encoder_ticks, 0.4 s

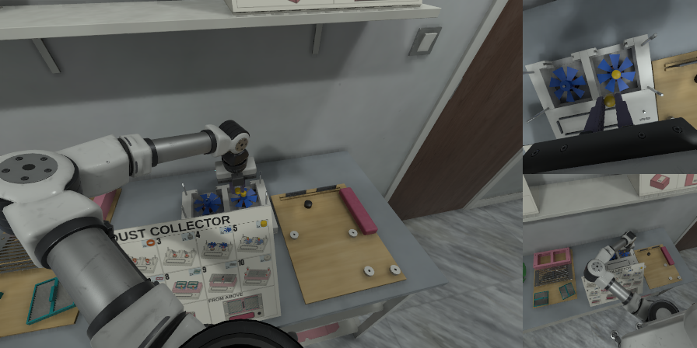R joints -46 105 104 107 86 69 120, 754 -49 124, 14 0 -99, 0 -100 0, 19. Torso joints 678. Base. Camera 250 -17 673, 70 -15 -70, -21 -98 0
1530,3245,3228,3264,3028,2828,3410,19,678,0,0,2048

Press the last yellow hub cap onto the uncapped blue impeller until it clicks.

1455,3214,3252,3191,3032,2808,3555,10,678,0,0,2048
